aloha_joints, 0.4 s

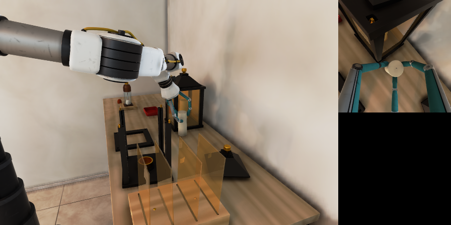R joints 78 18 -88 64 -118 58 -52, 752 27 887, 48 13 -87, 26 -97 0, 40, tips 0 -27 198, 21 13 199, -23 14 199. Torso joints 402. Camera 295 -761 1250, 41 84 -35, 90 -44 -1
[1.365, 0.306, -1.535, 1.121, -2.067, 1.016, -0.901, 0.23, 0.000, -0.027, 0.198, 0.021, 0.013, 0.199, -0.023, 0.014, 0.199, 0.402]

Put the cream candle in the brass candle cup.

[1.469, 0.349, -1.507, 1.240, -2.034, 1.154, -0.813, 0.14, 0.000, -0.004, 0.192, -0.004, -0.004, 0.189, 0.004, -0.005, 0.188, 0.402]
